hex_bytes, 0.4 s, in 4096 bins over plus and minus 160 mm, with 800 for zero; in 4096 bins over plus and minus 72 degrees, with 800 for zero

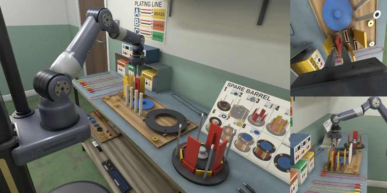R -38 419 1172, -1 100 1, -79 0 -61, 22. Base. Camera 605, 2 45 89, 100 -4 0

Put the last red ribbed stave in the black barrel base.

81880C801800800800CCE800800800
